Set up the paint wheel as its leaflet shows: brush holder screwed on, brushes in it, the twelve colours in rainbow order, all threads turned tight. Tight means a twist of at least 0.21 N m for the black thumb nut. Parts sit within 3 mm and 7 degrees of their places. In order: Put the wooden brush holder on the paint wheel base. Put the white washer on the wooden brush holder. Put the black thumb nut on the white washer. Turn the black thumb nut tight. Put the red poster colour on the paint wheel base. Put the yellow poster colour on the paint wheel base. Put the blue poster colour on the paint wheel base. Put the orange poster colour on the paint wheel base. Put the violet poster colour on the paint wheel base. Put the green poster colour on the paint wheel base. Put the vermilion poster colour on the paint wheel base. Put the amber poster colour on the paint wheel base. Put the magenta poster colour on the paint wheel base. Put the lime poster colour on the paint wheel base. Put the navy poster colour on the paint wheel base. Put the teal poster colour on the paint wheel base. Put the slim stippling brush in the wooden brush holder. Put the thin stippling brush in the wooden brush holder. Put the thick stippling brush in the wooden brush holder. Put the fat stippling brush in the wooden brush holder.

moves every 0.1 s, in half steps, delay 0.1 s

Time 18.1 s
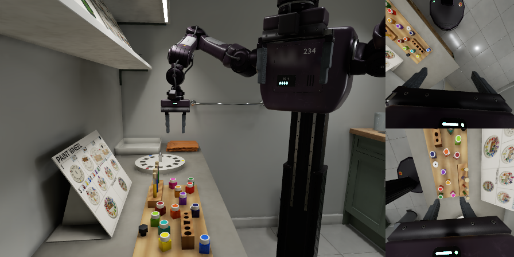C511 R482546487500600499400500496049e509440551 L549499374500600500578500437110e624422385

R503504600
R506510588
R507510569
R507510548
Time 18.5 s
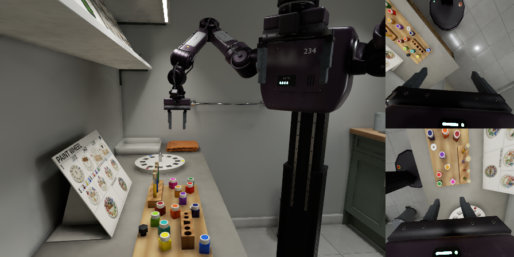C511 R483548508500600499400500496049e522432555 L549498374500600500578500437110e624422385

R506506528
hold
hold
hold
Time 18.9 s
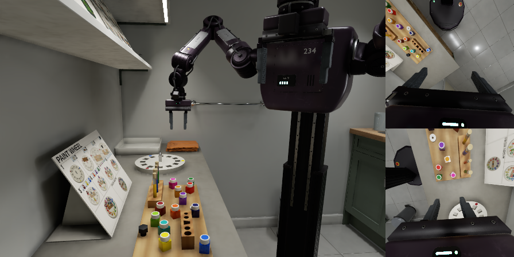C511 R483549513500600500400500496049e524431555 L548499374500600500578500437110e624422385

hold
R504498501
R507498500
hold
hold
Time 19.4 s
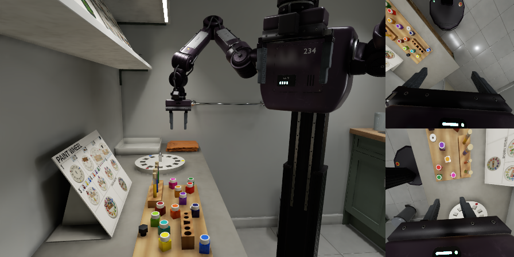C511 R484549513500600500400500496049e524431555 L548499374500600500578500437110e624422385

R502524501
R502552504
R501582506500498500500
R502602504
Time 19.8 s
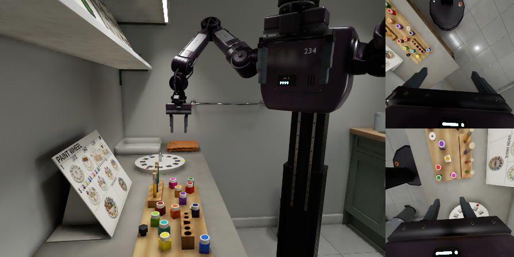C511 R484557513500600500400500496049e517437555 L549498374500600500578500437110e624422385

R504610498
R506606484
R510584449500498500500
R515556416
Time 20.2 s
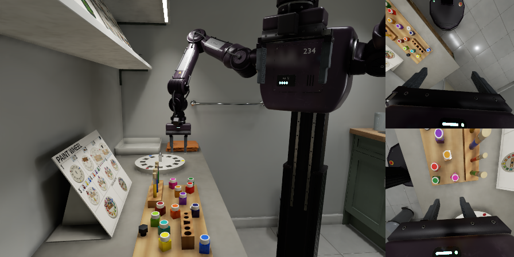C511 R484581511501600500400501495049e502455553 L548499374500600500578500437110e624422385

R516528396
R517510387
R517500384
R517500384
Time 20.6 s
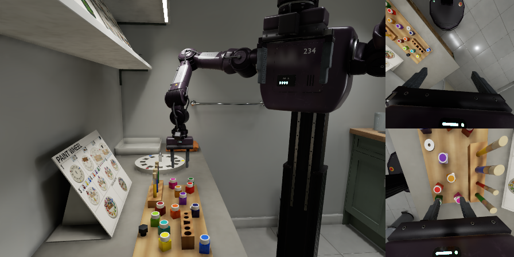C511 R487587487501600500400501495049e493479548 L549499374500600500578500437110e624422385

R516502386502498501500
R516502386e477604412
R519502385e473568396
R520500383499498502500e473538386
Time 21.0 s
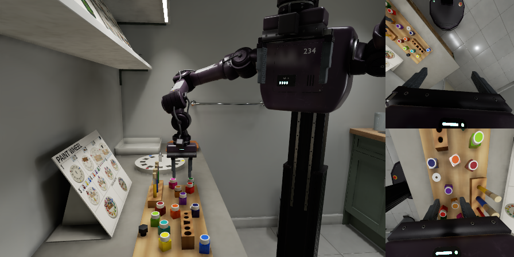C511 R490588462501600500400501494049e488501529 L548498374500600500578500437110e624422385

R519500385e475516382
R517502387e478496377
R517504387e486484373
R517508391500498500500e496478375
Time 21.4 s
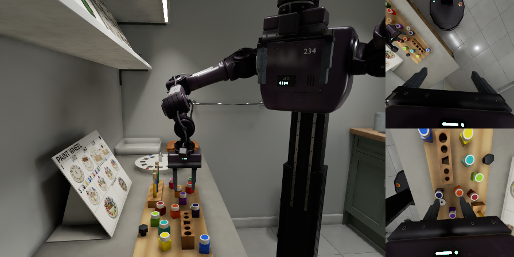C511 R494589436500600500400500493049e483501503 L549499374500600500578500437110e624422386

R513526412e506484396
R509544439e514500425
R507548468
R503540488
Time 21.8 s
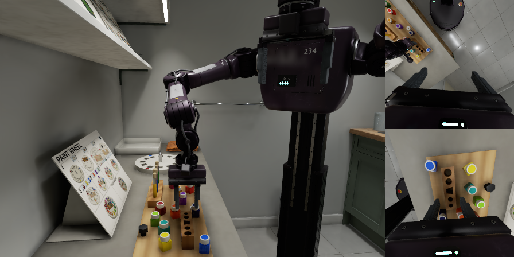C511 R496597418500600501400500492049e485501485 L549499373500600500578500437110e624422386

R503522499
hold
hold
hold
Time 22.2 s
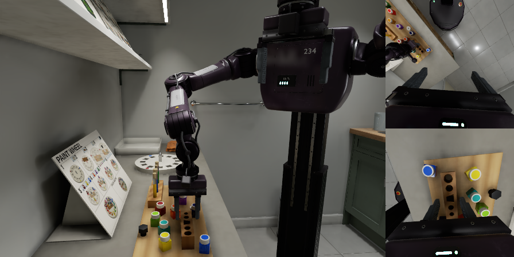C511 R496601418500600500400500492049e486502485 L549498374500600500578500437110e624422386

R500518500
R500538500499500502500
R502542501
R502534501
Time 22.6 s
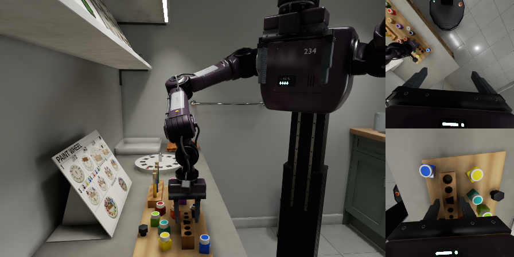C511 R495606417500600500400500492049e488505484 L549499374500600500578500437110e624422386

R502518501
hold
hold
hold
R502498501500500500460
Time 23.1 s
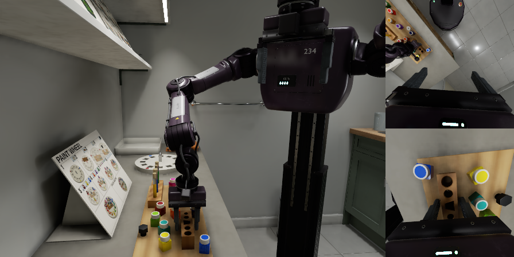C511 R495610417500600500400500492049e488506483 L549498374500600500578500437110e624422386

R502498501500500500460
R503498502500500500460
hold
hold
R502498501500500500464
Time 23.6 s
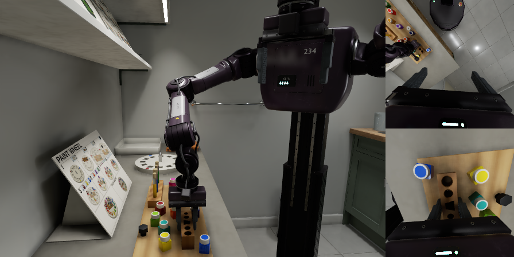C511 R495610417500600500400500492035e488506483 L549499374500600500578500437110e624422386

R502494501
R502470501
R502440504
R505416529500508500500
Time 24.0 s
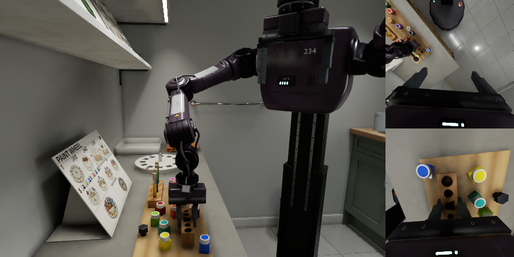C511 R495604418500600499400500492035e487503485 L548499373500600500578500437110e624422386

R507410558500520500500
R509430585500536500500
R508458604501550498500
R508478611501556498500
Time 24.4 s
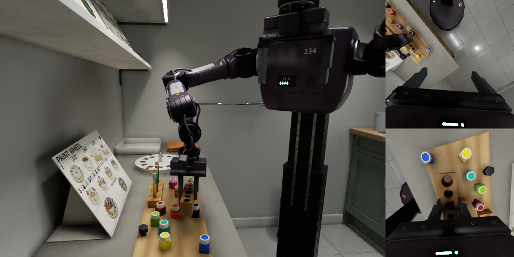C511 R496589434500600499402500518035e482497504 L549498374500600500578500437110e625422386

R508488611503558499500
R506492607503558499500
R503494608501556498500
R497494609500556500500
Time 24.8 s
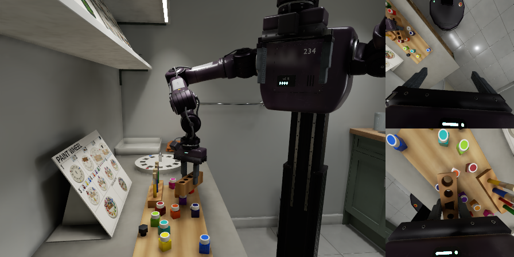C511 R497587459500600500419500559035e484492527 L548499374500600500578500437110e624422386

R493494608500556500500
R489494608500556500500
R484494607500556500500
R480494607500556500500
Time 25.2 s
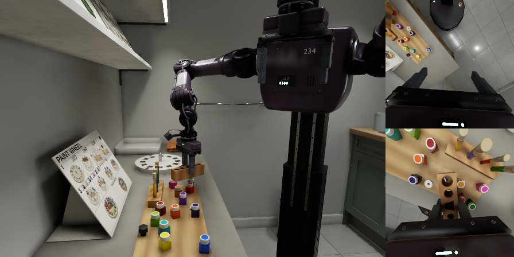C511 R494586483500600500452500588035e493480548 L548498374500600500578500437110e624422385

R476494604500556500500
R470496603500556500500e556454556
R466496602500556500500e552458544
R464496601500554500500e546462533
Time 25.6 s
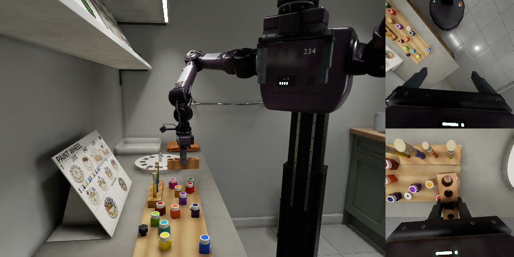C511 R487585506500600499493501600035e506468560 L549498374500600500578500437110e624422385

R463496603500554500500e541468525
R461496599500556500500e538478523
R461496599500556500500
R459496598502556501500
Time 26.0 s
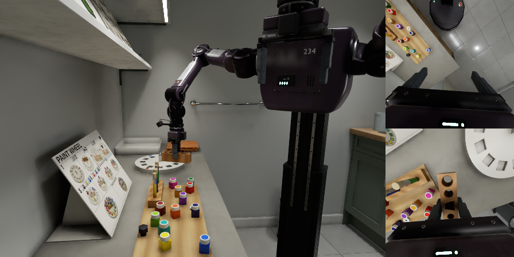C511 R478585528500600499536501593035e515462566 L548499374500600500578500437110e624422385

R458496599502556501500
R456498598500556500500
R455498597500556500500e504512505
R454496594502556501500e499518504
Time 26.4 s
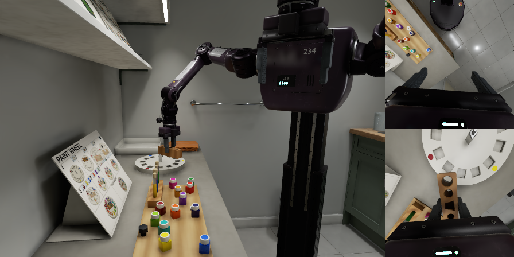C511 R468585550500600500572500569035e518461567 L548499374500600500578500437110e624422385

R455496597502556501500
R456498598500556500500
R457498594500554500500
R460500586502548501500
